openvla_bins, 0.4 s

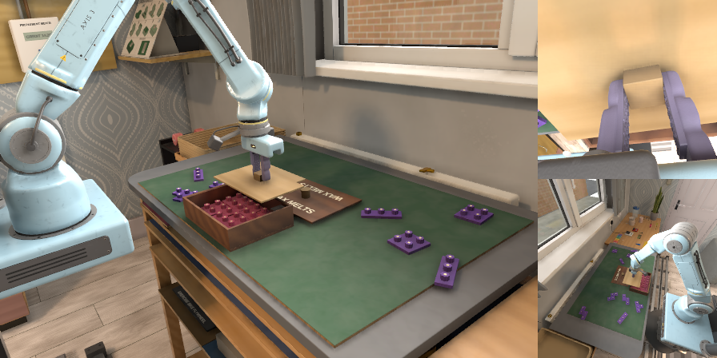R -24 -17 954, 8 93 37, 59 26 -77, 25. Base. Camera 431, -8 -93 -37

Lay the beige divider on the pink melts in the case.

88 151 107 128 133 129 67 128 128 128
